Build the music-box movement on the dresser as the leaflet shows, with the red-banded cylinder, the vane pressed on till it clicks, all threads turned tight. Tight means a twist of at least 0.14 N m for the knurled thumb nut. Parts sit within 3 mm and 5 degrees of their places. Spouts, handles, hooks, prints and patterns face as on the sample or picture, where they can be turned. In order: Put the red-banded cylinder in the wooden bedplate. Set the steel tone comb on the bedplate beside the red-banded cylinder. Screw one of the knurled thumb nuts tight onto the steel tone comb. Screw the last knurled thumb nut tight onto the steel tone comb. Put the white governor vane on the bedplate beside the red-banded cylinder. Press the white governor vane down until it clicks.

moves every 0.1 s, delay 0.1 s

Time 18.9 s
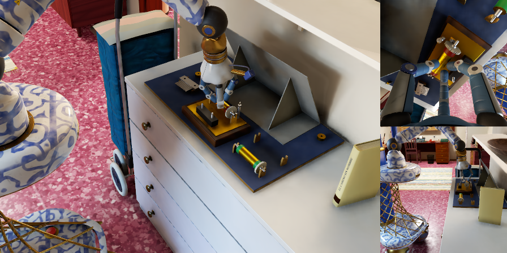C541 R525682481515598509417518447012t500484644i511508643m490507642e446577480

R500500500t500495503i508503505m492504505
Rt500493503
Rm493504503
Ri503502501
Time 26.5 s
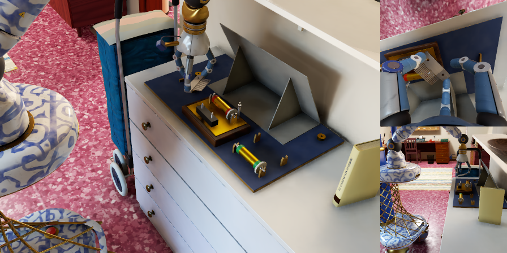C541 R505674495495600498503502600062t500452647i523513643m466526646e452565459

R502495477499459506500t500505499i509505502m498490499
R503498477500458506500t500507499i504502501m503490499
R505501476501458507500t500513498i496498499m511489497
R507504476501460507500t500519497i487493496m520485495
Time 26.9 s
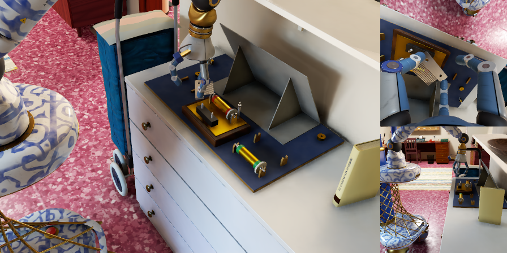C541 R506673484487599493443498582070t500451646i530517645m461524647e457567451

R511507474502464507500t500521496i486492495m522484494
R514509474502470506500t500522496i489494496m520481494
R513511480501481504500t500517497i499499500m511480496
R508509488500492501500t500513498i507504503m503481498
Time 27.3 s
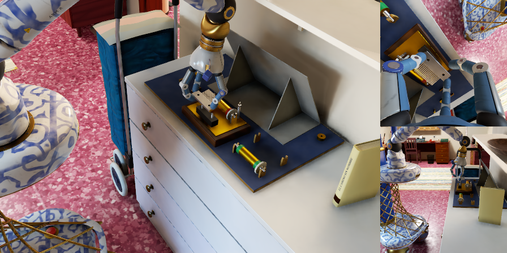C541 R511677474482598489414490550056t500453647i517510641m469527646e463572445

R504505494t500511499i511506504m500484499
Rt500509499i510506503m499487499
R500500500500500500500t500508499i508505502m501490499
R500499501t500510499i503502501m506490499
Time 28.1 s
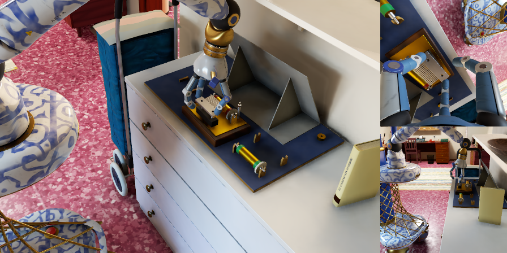C541 R512678472482598489413490549062t500453647i522513643m466527646e464573444

Rt500513498i503502502m507483498
Rt500510499i508505503m502484499
Rt500508499i510506503m500488500
R500500502498502500500t500507499i509505502m501490499
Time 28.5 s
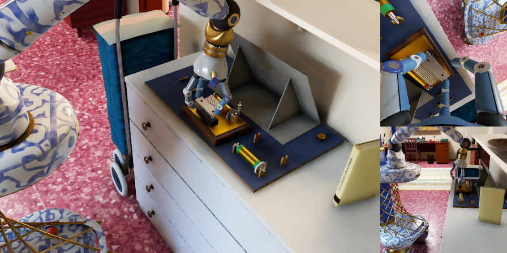C541 R512678472482598489413490549064t500452647i524514644m464525647e464573444

R501501505495504501500t500508499i504503501m505490499
R501501506494505502500t500512498i498499499m510489497
R501502505495505501500t500516497i491494497m517486495
R501503504496503500500t500519496i488493496m520483494
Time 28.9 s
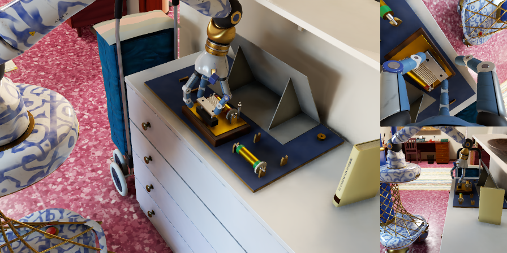C541 R512679474479596483417492555066t500452647i527515644m464526646e465577449

R500504503497502501500t500518497i492495497m516482495
R500504501t500515498i499500500m509482497
R500504500t500512498i506504502m503484498
R500504500t500510499i509505503m500486499
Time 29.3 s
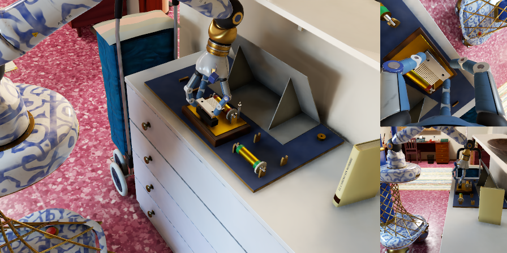C541 R512680475478596481418493557060t500452647i521512643m468527646e466579451

R500506500t500508499i509505503m499488500
R500506500t500507499i507504502m499490500
R500498500t500510499i501501500m504488499
Rt500511499i497498499m510490498
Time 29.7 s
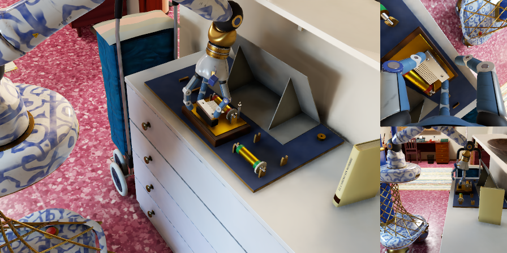C541 R512682475478596480418493557069t500452647i530517646m463525647e466580451

Ri497498499
hold
hold
hold
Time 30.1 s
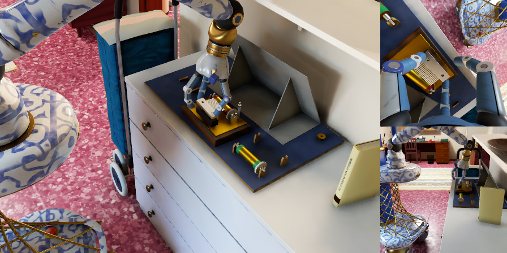C541 R512681475478596481418493557066t500452647i527516645m465526647e466580451

R499500500499500499500t500512499i499499500m509488498
R499501500498499498500
R499502500497499498500t500512498m508488498
R499504500t500511498
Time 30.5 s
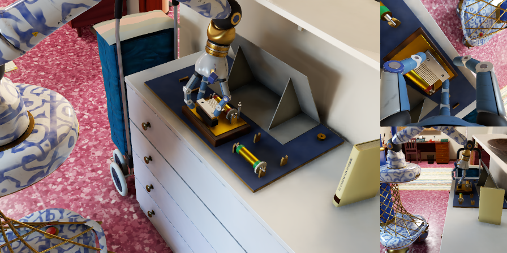C541 R512681475480595478418496556065t500452647i526515645m465526647e465579452

R499504500t500510498i501501500m507488498
R500504500m506489498
R500504500t500510499i502501501
R500503500t500511499i499500500m508488498
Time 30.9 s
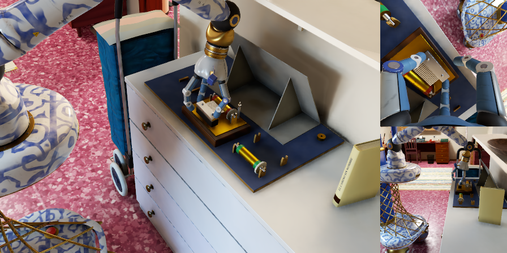C541 R512683475480595477418496556066t500452647i527515645m464526647e466580453

R500503500t500512498i498499499m510487497
R500504500
R500504500m509487498
R500499500t500511499i500500501m508487498
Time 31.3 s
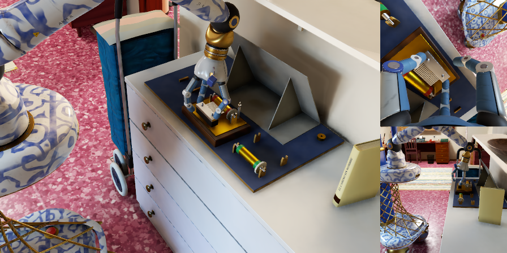C541 R512684475481595477418497556065t500453646i526515644m465526646e466581453

hold
hold
hold
R500500500500500500500
hold
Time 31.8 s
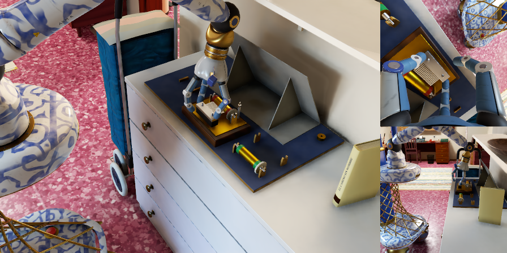C541 R512684475481595477417497556065t500453647i526515645m465526647e466581453

Rt500506499m505493499
Rt500501500m500499500
Rt500499500i501501500m499500500
Rt500498500i502501500m498501500
Rt500497500i503502500m498501500
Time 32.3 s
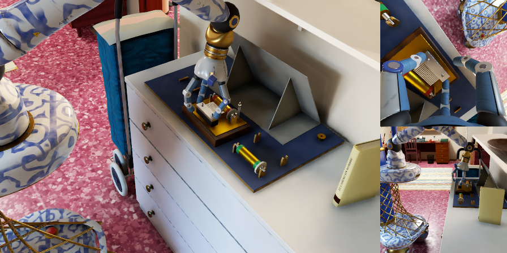C541 R512684475481595477417497556067t500452647i526515645m463527647e466581453

Rt500496500i503502500m498501500
Rt500491500i511506501m493502500
Rt500484500i520512501m488503500
Rt500484499i519511501m489502500
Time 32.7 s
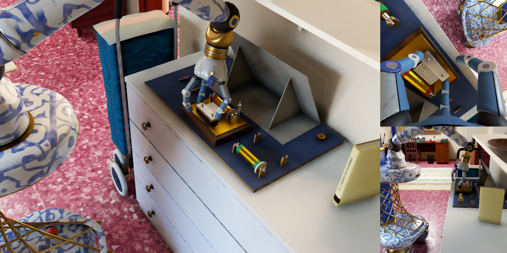C541 R512684475481595477417497556086t500442647i537522646m457529647e466581453

Rt500493500m493500500
Rt500502500i506503500
Rt500507500
Rt500506500
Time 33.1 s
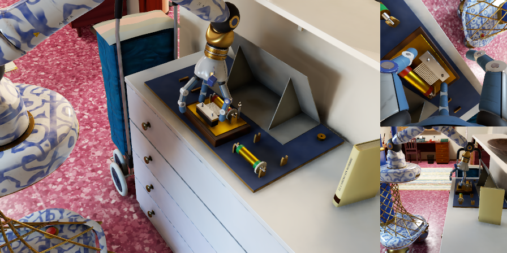C541 R512684475481595477417497556102t500438646i550529647m450529647e466581453

Rt500504500
hold
hold
R500495500
R498491500t500502500i498499500m502499500
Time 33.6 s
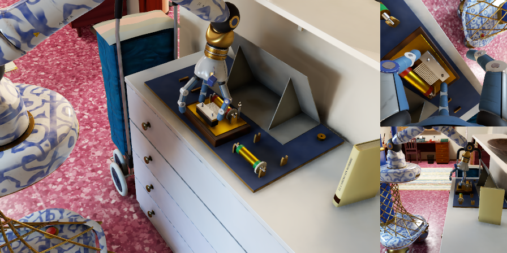C541 R512684475481595477417497556100t500442646i550529647m450529647e466581453

R491489500t500508500i493496500m507496500
R483488502t500511500i490494500m510494500
R474489509t500510500i490494500m510494500
R467492516t500506500i490494500m510494500
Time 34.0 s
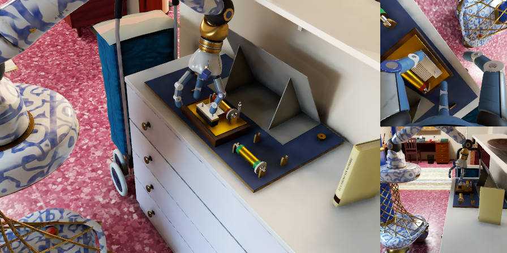C541 R507679476481595477417497556083t500451647i543525647m457525647e463576452

R469498525t500508500i490494500m510494500
R475505532500500501500t500511500i489494500m510494500
R485511538t500512500i489494500m511494500
R494513540501499501500t500512500i489494500m511494500
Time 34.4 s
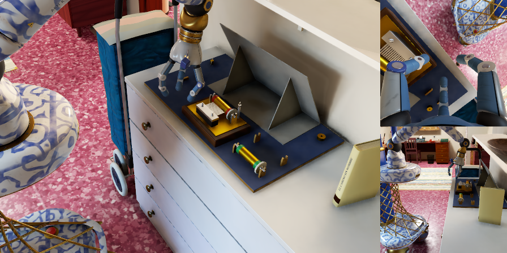C541 R495680491481595477417497556053t500464647i529517647m471517647e458574459

R504514539504494500500t500512500i495497500m506496500
R511513538508487499500t500505500i495497500m505497500
R516512538511480497500t500505500m503498500
R519510538513475496500t500504499i494496498m506496498
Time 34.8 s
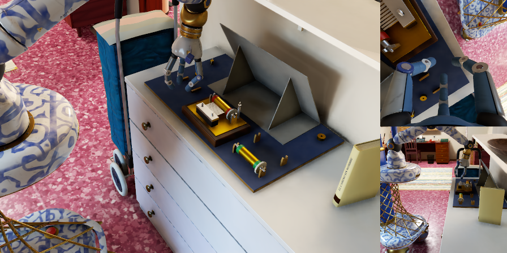C541 R499686508485597483409493540036t500474647i522513647m478513647e461584466

R519508537513473495500t500502500i498499500m501499500
R519507537513473494500t500503499i495497498m505497498
R517507537510477494500t500500501i501501501m499501501
R514506537508483494500
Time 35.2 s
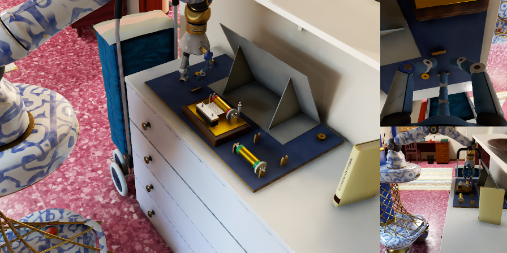C541 R508690524496600496400496502027t500477646i518510646m482510646e463592470

R511505533505490496500
R508504526m499501500
R504505517
R502504509
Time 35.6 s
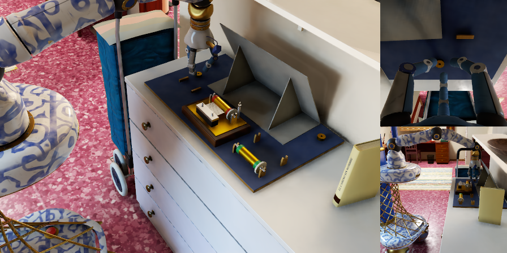C541 R511692536499600500400499493031t500476647i520512647m480512647e462603477

R501502504
hold
hold
hold
hold
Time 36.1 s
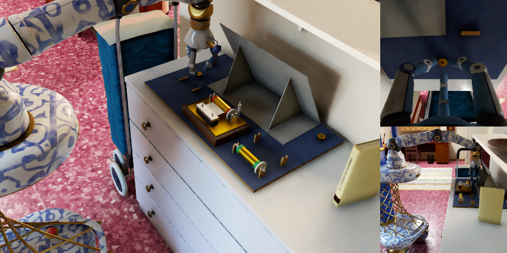C541 R511693537500600500400500493031t500476647i520512647m480512647e462604478

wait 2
R500501500
R501503500
R502504499
R502504499
R501504500
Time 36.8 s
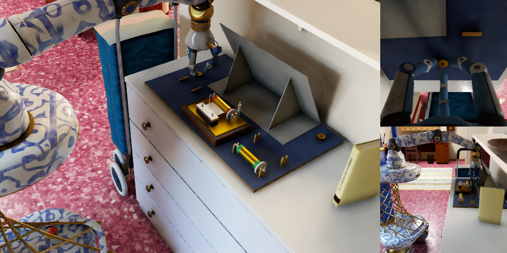C541 R512694537500600500400500493031t500476647i520512647m480512647e462605478

R500505500
R500505500
R500505500
R500504500
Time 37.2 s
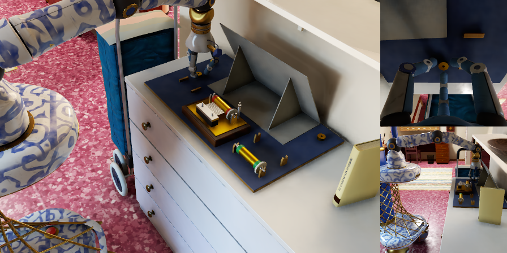C541 R512696537500600500400500493031t500476647i520512647m480512647e462607478

R500503500
R500503500
R500503500
R500503500
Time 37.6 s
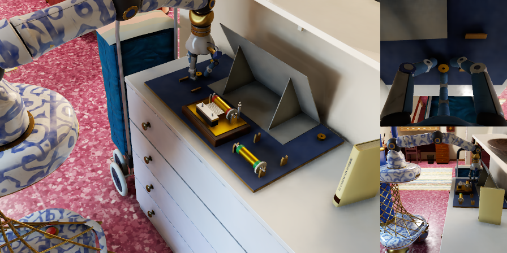C541 R512698537500600500400500493031t500476647i520512647m480512647e462608478

R500500500t500500499
hold
hold
hold
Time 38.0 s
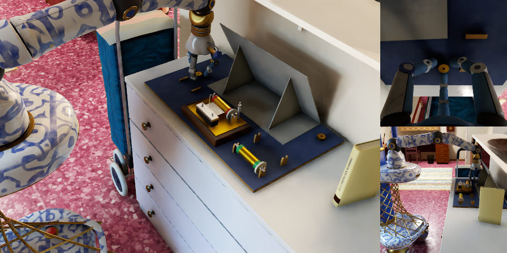C541 R512698537500600500400500493031t500476646i520512647m480512647e462608478

Ri501500500
hold
R500499500
hold
Rt500504500i496498500m504497500
R500499500
Rt500504501i496498500m504497500
Rt500504501i496497500m504498500
Rt500502500i498499500m501499500
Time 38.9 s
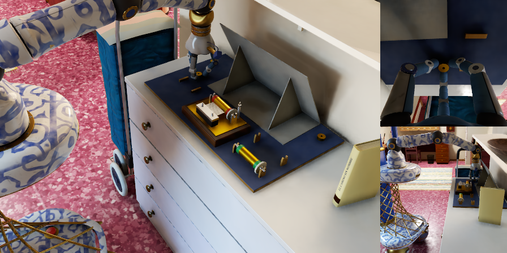C541 R512698537500600500400500493023t500480646i517510647m483509647e462608478

Rt500504498i494497497m506497497
Rt500508496i488493494m512493494
Rt500512494i484491491m517490491
hold
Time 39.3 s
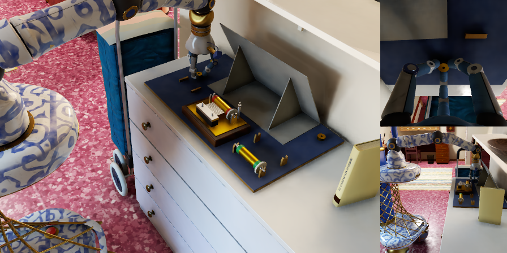C541 R512698537500600500400500493017t500483646i515508646m486508646e462608478

Rt500512494
Rm514492492
hold
Rt500511495
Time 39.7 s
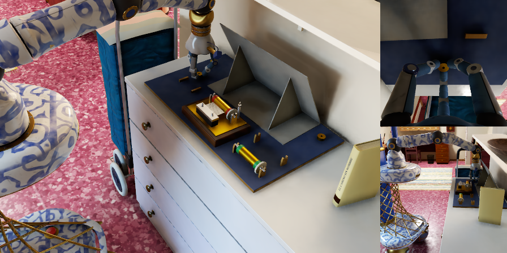C541 R512698537500600500400500493017t500483646i515508646m487508646e462608478

R499496499
R497491498500499500500
R491484494
R483478488500499500500
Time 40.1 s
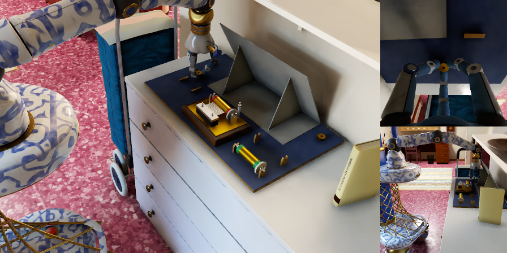C541 R512696537500600500400500492017t500483646i515508646m487508646e462606478

R476473478500497500500m514491492
R473470468500495500500
R476471459500493500500
R483474452499493501500
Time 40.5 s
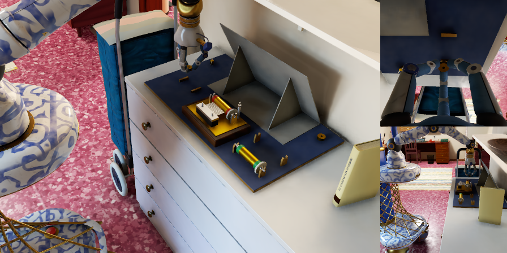C541 R502685528501600501401501488017t500483646i514508646m486508646e460584468

R494479448499493501500
R506485447499493501500
R517491447499493501500
R525497448500493501500
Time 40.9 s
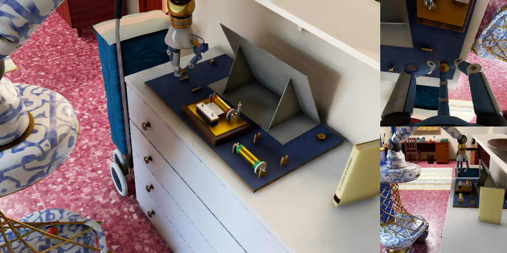C541 R500675503501600500403501476017t500483646i514508646m486508646e457566448

R528501454500494500500
R527504460499496500500
R521506470
R514507481
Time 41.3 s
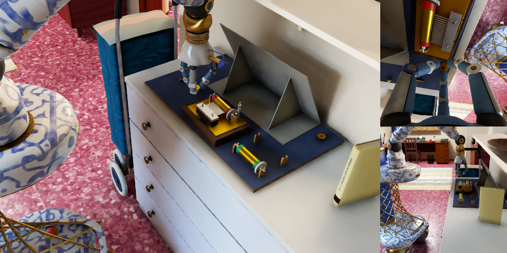C541 R510676484500600500405500469017t500483646i514508646m486508646e461568438

R507506490500499500500
Rm514490491
R500500499
hold
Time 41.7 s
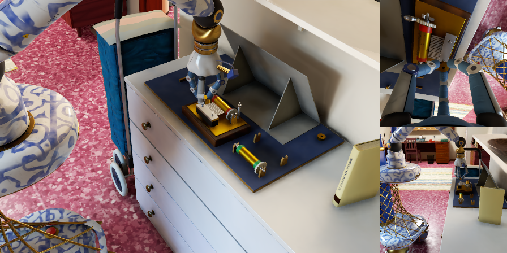C541 R513678480500600501405500468017t500483646i514508646m486507646e462569436

hold
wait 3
R500501501
R499503502
R499504502
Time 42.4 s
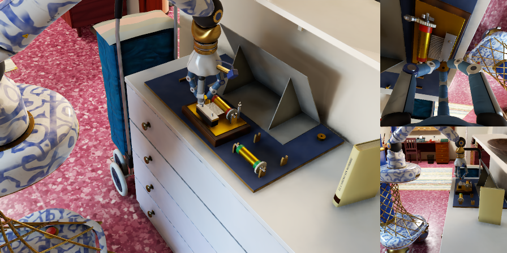C541 R513679480500600500405500468017t500483646i514508646m486507646e462569436

R499505501
R499505500
R499504500
R500503500
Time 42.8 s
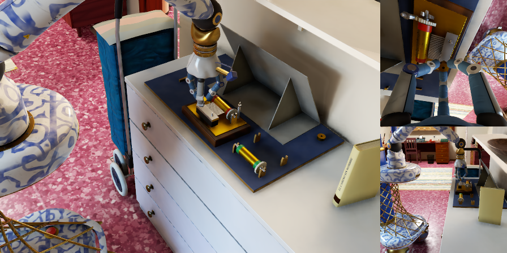C541 R513681481500600500405500468017t500483646i514508646m486507646e463570437

R500504500
R500504500
R500503500
R500503500
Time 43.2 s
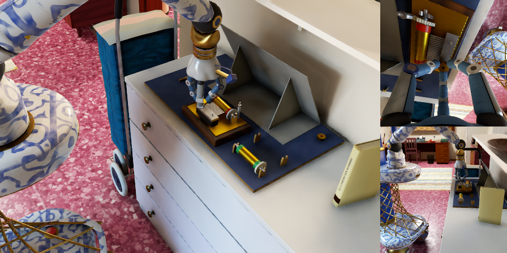C541 R513682481500600500405500468017t500483646i514508646m486507646e464571437

R500503500
R500503500
R500500500
R500499500
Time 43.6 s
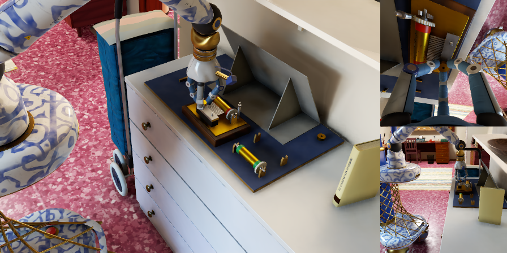C541 R513683481500600500405500468017t500483646i514508646m486507646e464571437

hold
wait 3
R500500500500523500500m515492492
R500500500500545500500
R500500500500553501500
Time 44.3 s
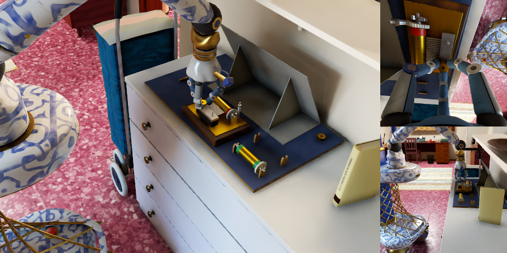C541 R513683481501600500400501501017t500483646i514507646m487508646e463570440

R500500500500553501500t500511495i486493492m513491492
R500500500500553501500
R500500500500553500500
R500500499500553500500
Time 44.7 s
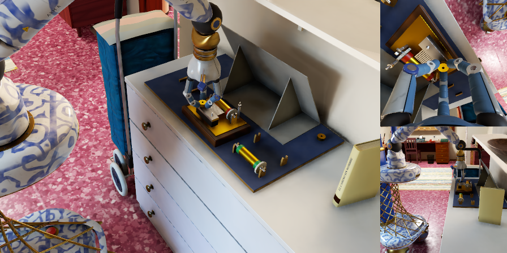C541 R513683481500600500424500566017t500483646i514507646m486507646e461569445

R500500499500553501500
R500501500500554501500
R500501500500554501500
R499500500500553500500
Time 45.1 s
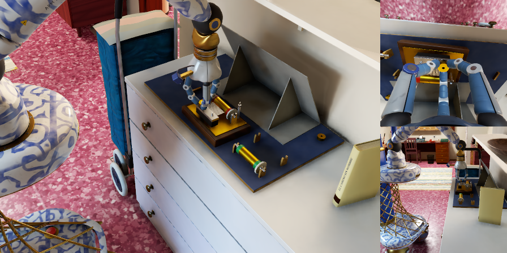C541 R513683481500600500506500600017t500483646i514507646m486508646e457568453

R499500500500553500500
R499501500500553501500e492501517
R499501500500553501500
R499501500500553500500
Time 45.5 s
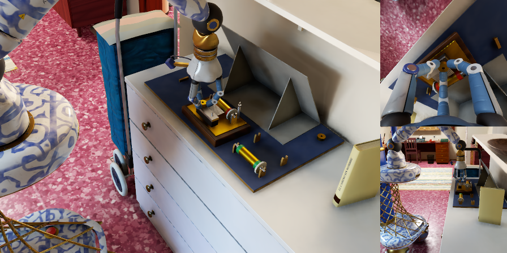C541 R513683481500600500576500565017t500483646i514508645m486508646e454568460

R499501500500553500500
R499501500501553501500
R499501500501553501500
R499501500500553500500
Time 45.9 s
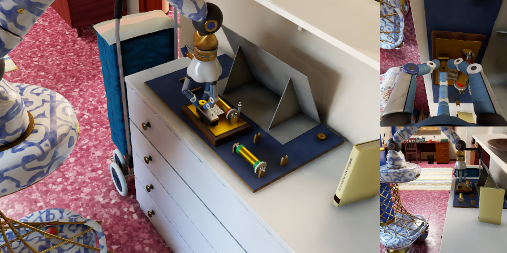C541 R513683480500600501599500490017t500483646i514508646m486508646e451569466

R499501501500553500500
R499501501500553501500
R499501500500553501500e492508518
R499501501500553500500
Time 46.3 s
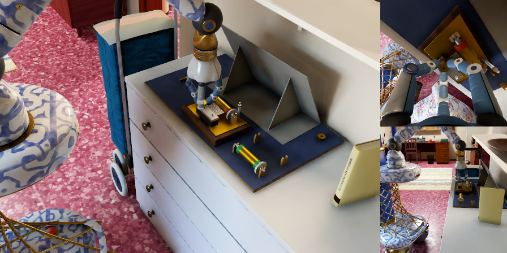C541 R513683480500600500561500421017t500483646i514508646m486508646e448572473

R499501501500553500500
R499501501500553500500
R500501501500553500500
R500501500500553501500
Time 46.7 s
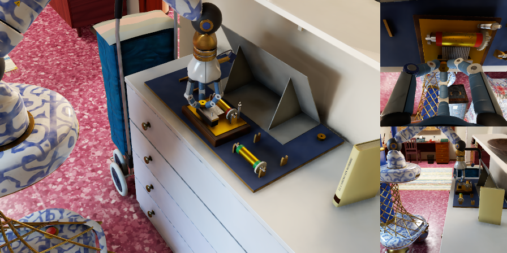C541 R513683480500600500485500401017t500484646i515508646m487508646e445575479

R500502500500553501500
R499502500500553500500
R499502500500553500500t500507497i489495495m510492495
R500502500500554500500t500502499i496498499m503497499e493513515
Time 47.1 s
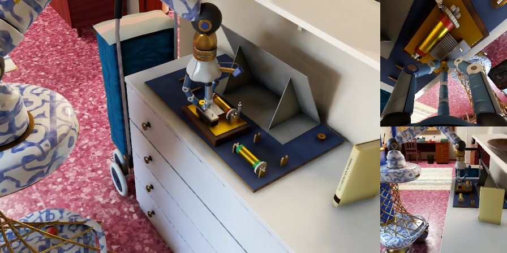C541 R513683481500600500425500434017t500483646i515507646m487508646e443578483

R500502500500550500500t500499500i500501500m499500500
R500502500500531501500i501501500m499501500
Rt500499500i501501500m498501500
Rt500498500i502501500m498501500
